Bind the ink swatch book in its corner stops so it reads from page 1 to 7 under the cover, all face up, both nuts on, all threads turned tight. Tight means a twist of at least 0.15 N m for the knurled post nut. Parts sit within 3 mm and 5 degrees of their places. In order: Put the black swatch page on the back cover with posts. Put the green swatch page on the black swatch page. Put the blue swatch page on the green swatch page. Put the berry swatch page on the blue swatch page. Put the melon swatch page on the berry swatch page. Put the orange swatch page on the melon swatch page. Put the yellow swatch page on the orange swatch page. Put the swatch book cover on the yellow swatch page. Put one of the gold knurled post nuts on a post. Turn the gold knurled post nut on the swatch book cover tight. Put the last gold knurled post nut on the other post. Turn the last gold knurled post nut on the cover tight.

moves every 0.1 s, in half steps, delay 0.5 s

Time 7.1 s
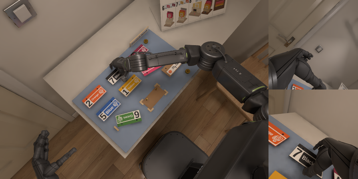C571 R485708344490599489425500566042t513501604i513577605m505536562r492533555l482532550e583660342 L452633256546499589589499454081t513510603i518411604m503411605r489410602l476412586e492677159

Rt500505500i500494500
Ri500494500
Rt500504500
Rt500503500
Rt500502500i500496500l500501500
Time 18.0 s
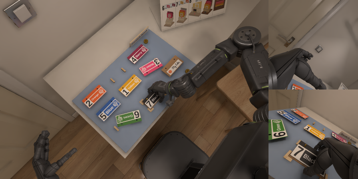C571 R531710315491597477425509566037t512503604i513569605m505536561r492534554l482533549e613649353 L452633256546499589589499454081t513510603i518411604m503411605r489410602l476412586e492677159

R500470497500486497500i501506499
R494454495500472497500i501500500m500500501
R490450490501462498500i500495501
R487456485501454498500i500494501
R483464482502452501500
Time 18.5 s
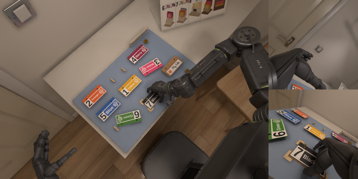C571 R531710315492597477425509566043t512502604i512580605m505536561r492534554l482533549e613649353 L452633256546499589589499454081t513510603i518411604m503411605r489410602l476412586e492677159

R479472481502450501500r500499501
R479478481502450501500i500499500e480472500
R477482480503450500500e474472501
R479484479503450500500
R480488480502450501500
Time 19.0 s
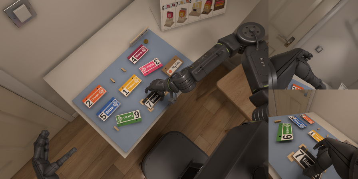C571 R529703313499597476413510548044t512501604i513579605m505536562r492534555l482533550e613644353 L452633256546499589589499454081t513510603i518411604m503411605r489410602l476412586e492677159

R480490480502450501500
R480492480502452501500
R479494481502452501500
R479494481502450501500
R480494480502450501500
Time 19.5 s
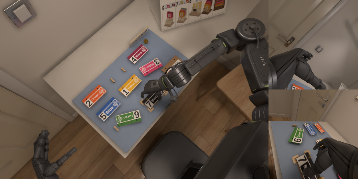C571 R525699309507598479402510514043t512501604i513577605m505536562r492533556l482533550e609639353 L452633256546499589589499454081t513510603i518411604m503411605r489410602l476412586e492677159

R480496480502450501500
R480498480502450501500
R480498480502450501500
R482498481502450501500
R482498481502450504500
